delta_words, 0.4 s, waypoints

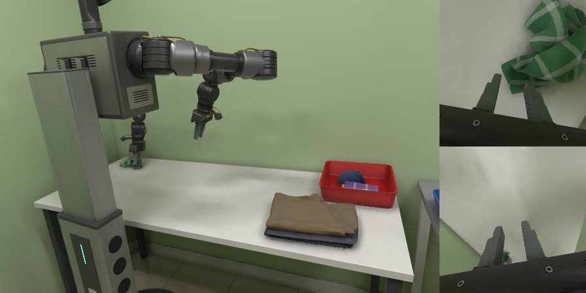R -126 356 1326, -31 94 16, -46 0 -89, 27. L -543 588 1709, -20 98 5, 24 0 97, 35. Base. Camera 636, -2 30 95, 100 8 0

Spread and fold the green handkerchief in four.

R right 0 L left 8 down 30 away 3 tipaway 0 B500500500
